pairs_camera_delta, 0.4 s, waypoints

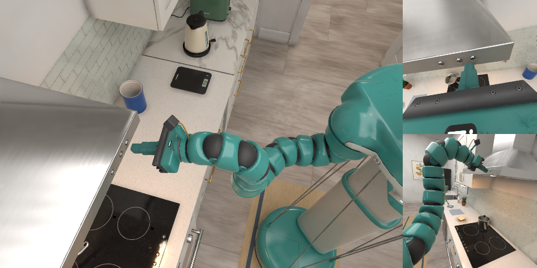R -164 37 758, -92 2 38, 19 -85 49, 0. Camera 2325, 0 -50 -87

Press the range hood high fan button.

position x=-14 y=-9 z=+5 rotation rx=+0.1 ry=+0.2 rz=+0.2
